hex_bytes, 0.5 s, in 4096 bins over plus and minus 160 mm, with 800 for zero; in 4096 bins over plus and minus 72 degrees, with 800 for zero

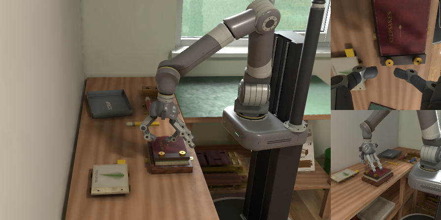R 7 780 1388, -8 100 -3, 100 8 -3, 33, tips 0 -30 158, 30 125 157, 0 27 160, -30 124 157. Base. Camera 913, 1 42 91, 100 -3 0

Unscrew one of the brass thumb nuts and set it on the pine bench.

7BA8618FD79883B9C9C7E800800800800800800800800800800800800800800800
